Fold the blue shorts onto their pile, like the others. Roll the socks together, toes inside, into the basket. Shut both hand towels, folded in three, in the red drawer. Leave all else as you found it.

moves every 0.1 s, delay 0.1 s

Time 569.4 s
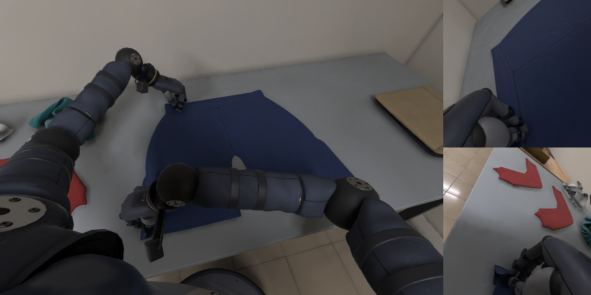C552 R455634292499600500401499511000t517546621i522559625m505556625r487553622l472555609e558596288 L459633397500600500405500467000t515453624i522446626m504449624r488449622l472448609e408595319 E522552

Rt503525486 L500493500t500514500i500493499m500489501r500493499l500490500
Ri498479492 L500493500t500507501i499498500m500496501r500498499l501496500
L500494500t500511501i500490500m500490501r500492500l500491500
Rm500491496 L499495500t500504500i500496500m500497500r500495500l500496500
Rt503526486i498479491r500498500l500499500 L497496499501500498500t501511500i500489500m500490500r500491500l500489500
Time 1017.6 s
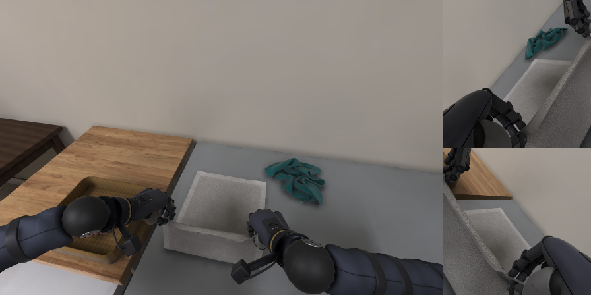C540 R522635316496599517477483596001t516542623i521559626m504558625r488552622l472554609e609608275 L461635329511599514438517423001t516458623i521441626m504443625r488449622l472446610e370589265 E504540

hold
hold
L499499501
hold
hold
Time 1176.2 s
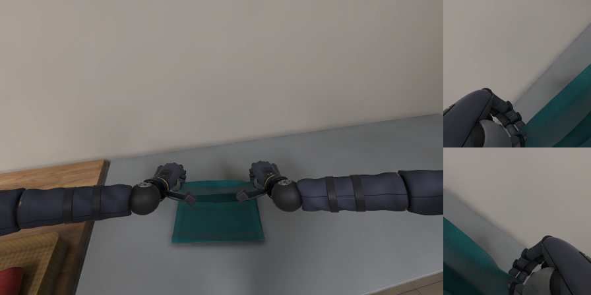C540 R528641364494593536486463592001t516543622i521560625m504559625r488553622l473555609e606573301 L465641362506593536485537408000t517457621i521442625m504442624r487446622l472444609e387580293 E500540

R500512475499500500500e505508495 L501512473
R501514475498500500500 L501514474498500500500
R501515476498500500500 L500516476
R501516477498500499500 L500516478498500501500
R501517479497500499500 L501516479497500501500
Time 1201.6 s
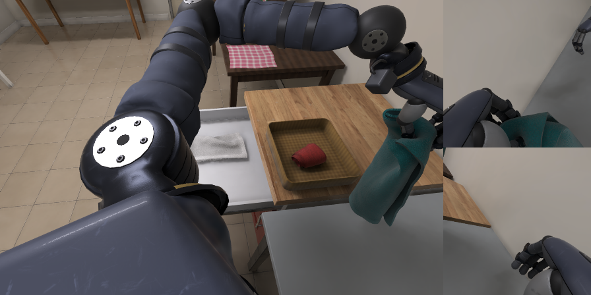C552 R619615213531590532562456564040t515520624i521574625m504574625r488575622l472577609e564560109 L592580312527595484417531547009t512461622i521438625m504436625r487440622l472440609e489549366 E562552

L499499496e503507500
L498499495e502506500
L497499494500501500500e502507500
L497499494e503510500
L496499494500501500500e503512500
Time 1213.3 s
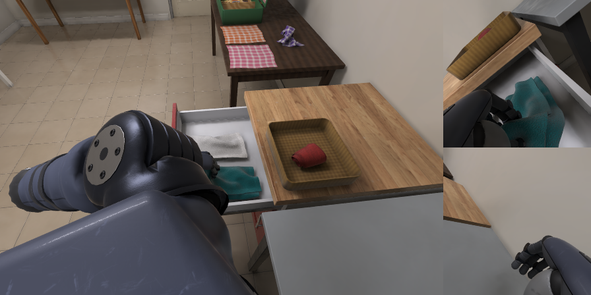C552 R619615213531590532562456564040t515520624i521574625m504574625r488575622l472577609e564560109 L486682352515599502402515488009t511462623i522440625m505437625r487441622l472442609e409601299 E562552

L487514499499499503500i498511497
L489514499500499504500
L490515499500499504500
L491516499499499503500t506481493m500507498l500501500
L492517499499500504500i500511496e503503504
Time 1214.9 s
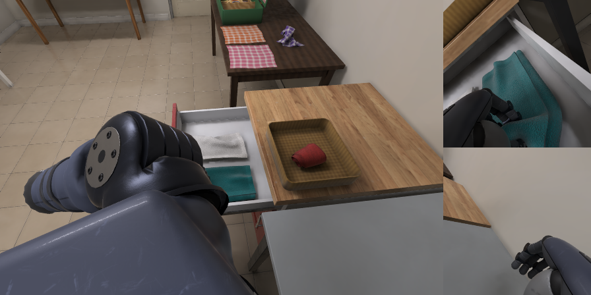C552 R619615213531590532562456564040t515520624i521574625m504574625r488575622l472577609e564560109 L476698351503600501401503487010t512464624i521440625m505437625r487441622l472441609e412605300 E562552

L498500500499500502500t504514501i500488501m499491500r500489499l500487500
L498500500499500502500t503509501i500494500m500497500r500494500l500494500
L498500500500500502500t502515500i500487500m500489500r500489500l500489500
L498500499t500504500i500497500m500498500r500497500l500497500
L498500499500500501500t500507500i500492500m500492500r500491500l500491500
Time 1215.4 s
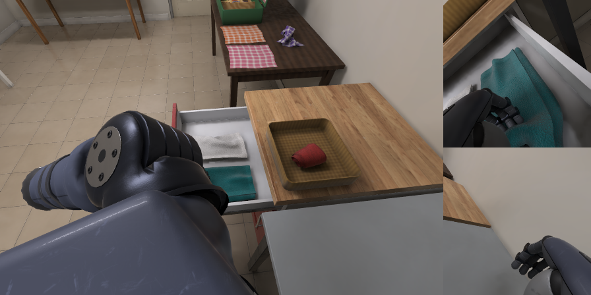C552 R619615213531590532562456564040t515520624i521574625m504574625r488575622l472577609e564560109 L475699351500600500401500487038t516480624i521427625m504427625r487428622l472426609e411603301 E562552

L498500499499499502500t499502500i500497500m500497500r500496500l500496500
L498500500t499506500i500493500m500493500r500492500l500492500
L498500500500500501500t500503500i500498500m500497500r500497500l501497500
L498499500500500502500t500507500i500494500m500493500r500493500l501493500
L499499500t500503500i500497500m500497500r500497500l500497500
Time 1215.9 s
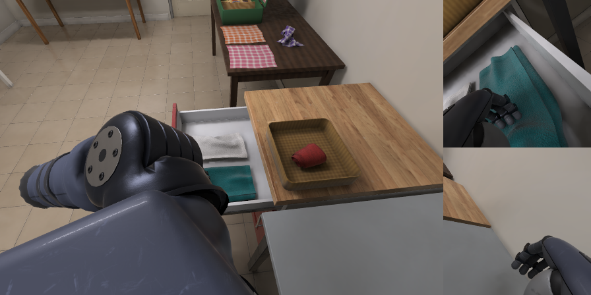C552 R619615213531590532562456564040t515520624i521574625m504574625r488575622l472577609e564560109 L473698351497600499401497486050t515486624i521421625m504421625r487420622l473417610e411602302 E562552

L498500500500500501500t500507500i500493500m500493500r500494500l500494499
L498500500500500502500t500503500i500497500m500497500r500497500l500498500
L498500500t500507500i500493500m500493500r500493500l500495499
L498500500500500501500t500503500i500497500m500497500r500497500
L498500500500500502500t500505500i500495500m500495500r500496500
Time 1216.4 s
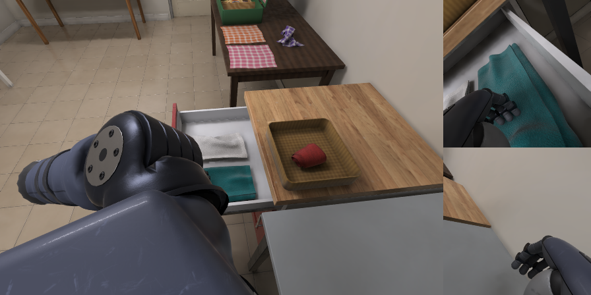C552 R619615213531590532562456564040t515520624i521574625m504574625r488575622l472577609e564560109 L472698351495600499401495486066t515494624i521413626m504413625r487411622l472410609e410601303 E562552

L499498500
L500495500t500502500
L500491500
L499484500
L499479500e493489497
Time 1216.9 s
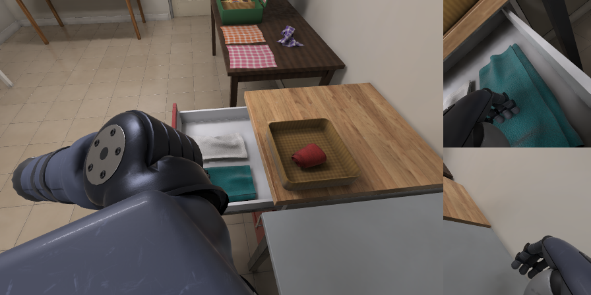C552 R619615213531590532562456564040t515520624i521574625m504574625r488575622l472577609e564560109 L472695351493600499401493486072t515497624i521410626m504410625r487410622l472410609e409599304 E562552

L499477500e494495489
L498477500500500498500e495500482
L497476500500500497500e497502480
L497477501500500497500e498503480
L497477502500499497500e500504481
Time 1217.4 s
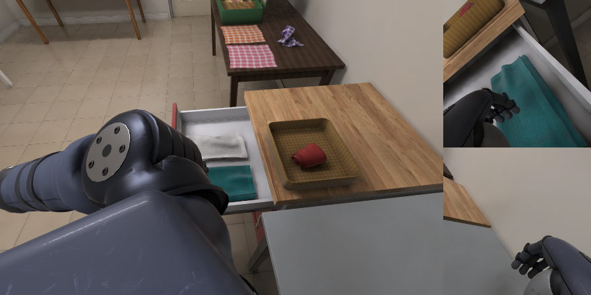C552 R619615213531590532562456564040t515520624i521574625m504574625r488575622l472577609e564560109 L471681351497600500401497486072t515497624i521410626m504410625r487410622l472410609e406596295 E562552

L497477502500499497500e501505481
L497477502501500497500e502506483
L497479503501500497500e503507485
L497483502500499497500e503506489
L498488501e502504493
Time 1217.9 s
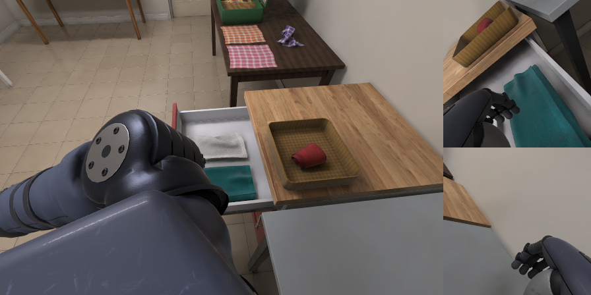C552 R619615213531590532562456564040t515520624i521574625m504574625r488575622l472577609e564560109 L469669352503600501401503485072t515497624i521410626m504410625r487410622l472410609e407599286 E562552

L499494501500500499500e502502497
Le501501499
hold
hold
L494495503500500498500r500501500e504506494
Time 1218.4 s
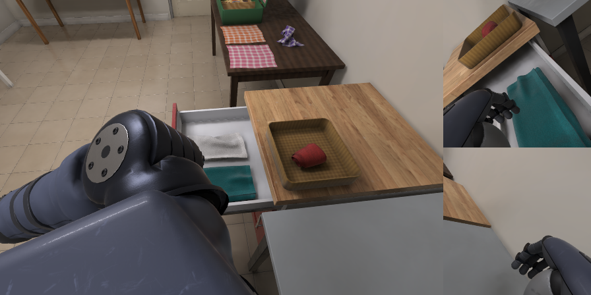C552 R619615213531590532562456564040t515520624i521574625m504574625r488575622l472577609e564560109 L469668352503600501401504485072t515497624i521410626m504410625r487410622l472410609e407600285 E562552

L486490507501500495500t500495500i500502500m500501500r500505500l500503501e508512489
L478485512502499491500t500497500i500503500m500503500r500503500e511517487
L471482515502499488500t500495500i500508500m500505500r500505500l500507500e513518491
L467483516502499487500t500496500i500505500m500505500r500505500l500505500e510513500
L467488518502499487500t500492500i500505500m500508500r500505500l500504500
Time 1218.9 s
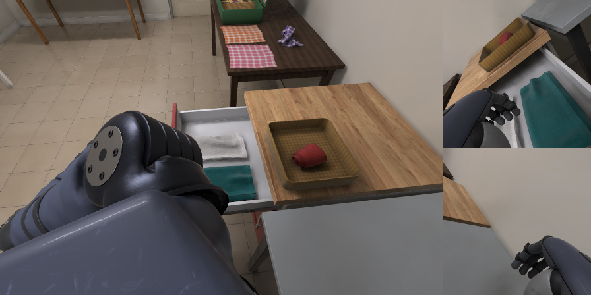C552 R619615213531590532562456564040t515520624i521574625m504574625r488575622l472577609e564560109 L457659359521598504404522484061t515492624i521416626m504414625r487416622l472417609e412608280 E562552

L467494519502499488500t500496500i500505500m500505500r500505500l500504500
L467498519502500489500t500493500i500505500m500505500r500505500l500505500
L466500519502500489500t500496500i500505500m500505500r500505500l500504500
L465501520501499489500t500493500i500505500m500505500r500505500l500505500
L465501521501499489500t500496500i500505500m500505500r500505500l500505500
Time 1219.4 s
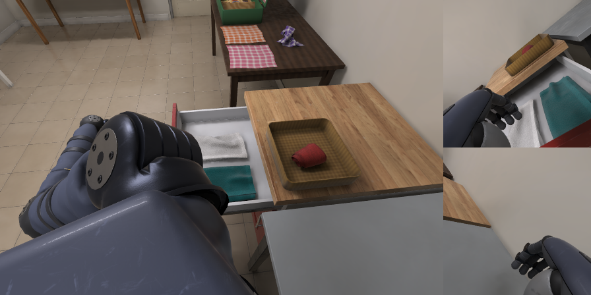C552 R619615213531590532562456564040t515520624i521574625m504574625r488575622l472577609e564560109 L439657370543590508412544484044t515483625i521423626m504423625r487424622l472423609e414609292 E562552

L467501521502499490500t500496500i500506500m500505500r500505500l500504500
L473502516502499492500t500496500i500505500m500505500r500505500l500503500
L481501511501500495500t500496500i500504500m500504500
L491500505500500498500m500501500
Lt500490498i500506499m500502499
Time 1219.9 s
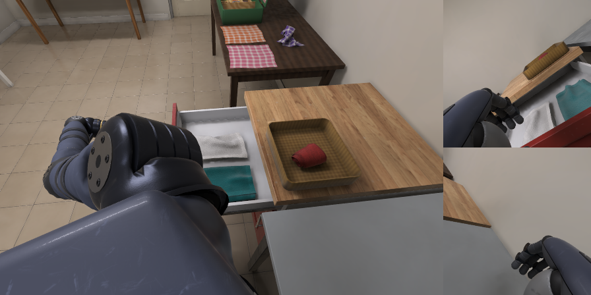C552 R619615213531590532562456564040t515520624i521574625m504574625r488575622l472577609e564560109 L427657378556582511419557485032t515477625i521431626m504430625r487430622l472428609e416606309 E562552

Lt500497500i500502500m500501500
Lt500501500i500499500
L499501500
R500504500e500504500 L500505500e499503500
R500512500e500512500 L500512500e499510500
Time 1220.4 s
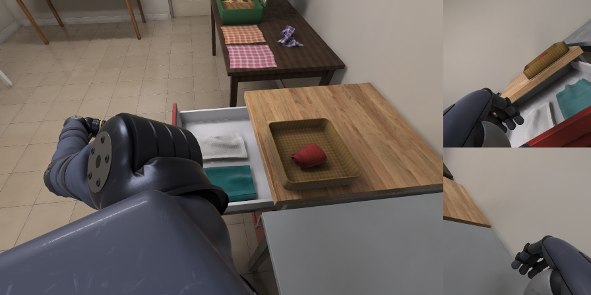C552 R619615213531590532562456564040t515520624i521574625m504574625r488575622l472577609e564560109 L427658378555583510419556485029t515475624i521431625m504431625r487430622l472428609e416606309 E562552

R500519500e501518500 L500518500e500518500
R500524500e502521501 L500523500e501521502
R500526500e502521501 L500525500e502521503
R500521500e501520500 L500522501e501520502
R500520500e500520500 L500520501e500520500
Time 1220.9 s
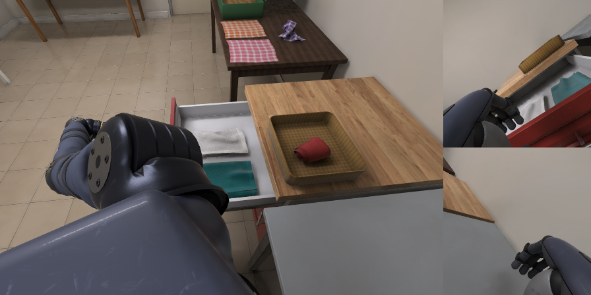C552 R619617213531590532562456564040t515520624i521574625m504574625r488575622l472577609e564560109 L427659378555583510419556485030t515476624i521431625m504431625r487430622l472428609e417606310 E562552

R500520500e500521500 L500520500e499521499
R500520500e500521500 L500520499e500521499
R500520500e500520500 L500520500e500520499
R500517500e498520499 L500517500e499520498
R500512500e497518499 L500511500e497517496
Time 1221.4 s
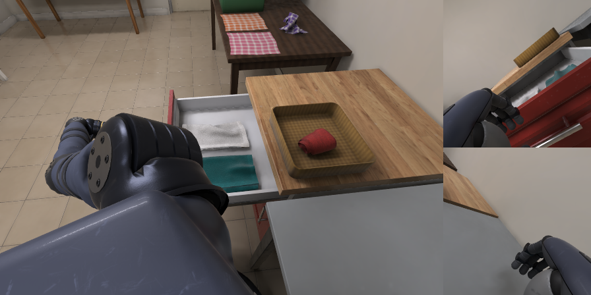C552 R619616213531590532562456564040t515520624i521574625m504574625r488575622l472577609e564560109 L427659378555583510419556485030t515476624i521431625m504431625r487430622l472428609e416606310 E562552

hold
hold
L500500500
hold
R500500500
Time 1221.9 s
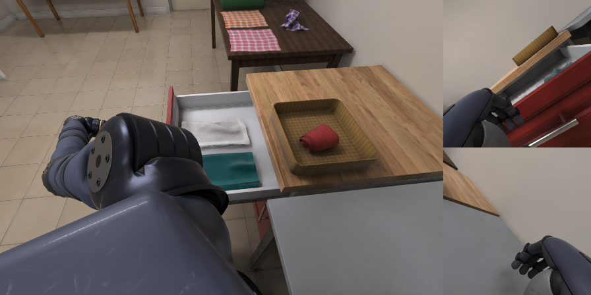C552 R619615213531590532563456564040t515520624i521574625m504574625r488575622l472577609e564560109 L427657378555583510419556485030t515476624i521431625m504431625r487430622l472428609e416606309 E562552

L501501500
L502504500
L505507501
L508511501
L510515501
L511516501
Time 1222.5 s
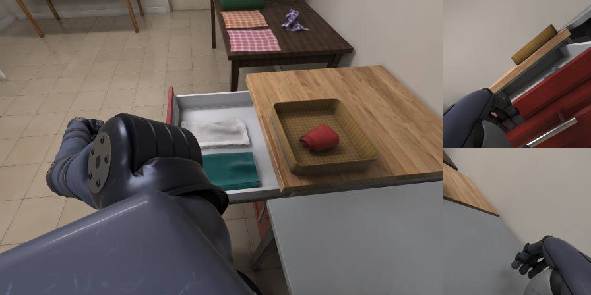C552 R619615213531590532562456564040t515520624i521574625m504574625r488575622l472577609e564560109 L430661378555583510419556485030t515476624i521431625m504431625r487430622l472428609e418608310 E562552

L511515501
L511515501
L510515501
L507511501
L505507501
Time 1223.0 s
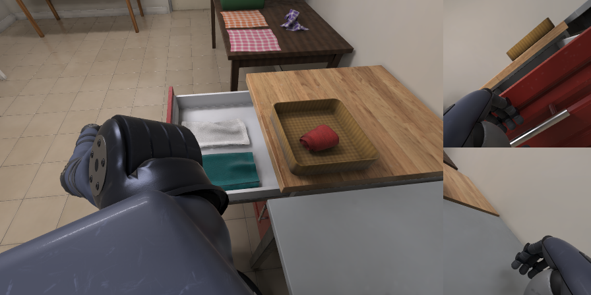C552 R619615213531590532562456564040t515520624i521574625m504574625r488575622l472577609e564560109 L435669378555583510419556485030t515476624i521431625m504431625r487430622l472428609e422611312 E562552

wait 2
Lt500499500i500502500m500501500r500502500l500502500
L500500500t500497500r500503500l500503500
Lt500499500i500501500r500501500l500501500
Lt500497500i500502500m500501500r500501500l500502500
Lt500500501i500501500r500501500
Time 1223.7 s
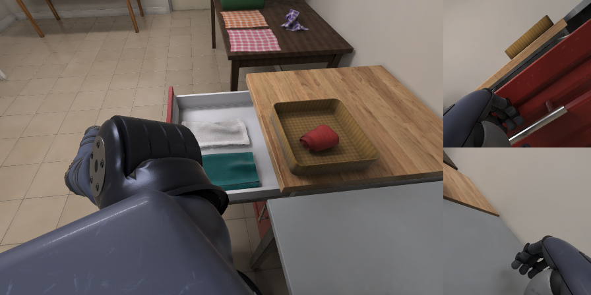C552 R619615213531590532562456564040t515520624i521574625m504574625r488575622l472577609e564560109 L436671379555583510419556485025t515473624i521434625m504432625r487433622l472431609e422612312 E562552

Lt500496500i500504500m500505500r500504500l500504500
Lt500497499i500502500m500501500
Lt500498500i500501500m500501500r500501500l500501500
Lt500498500i500501500m500501500r500504500l500504500
Lt500493498i500504499m500502499
Lt500496500i500504500m500504500
Lt500499500i500501500m500501500
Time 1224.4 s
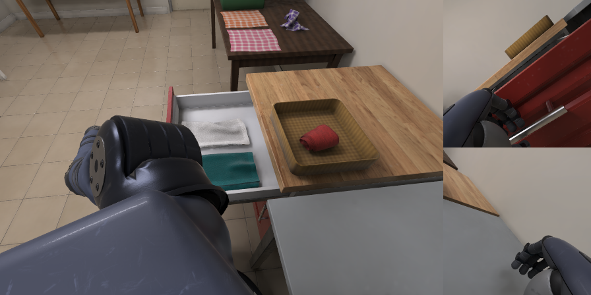C552 R619615213531590532562456564040t515520624i521574625m504574625r488575622l472577609e564560109 L436671379555583510419556485015t515467623i521438625m504436625r487439622l472437609e422612312 E562552

Lt500495499i500502499m500501500r500502500l501502500
Lt501486496i500507498m500503499r500500499l501500500
Lt501485495i500508498m500504499r500503500l500503500
Lr500503499
Lt502487495i499507498m500503499l500503500
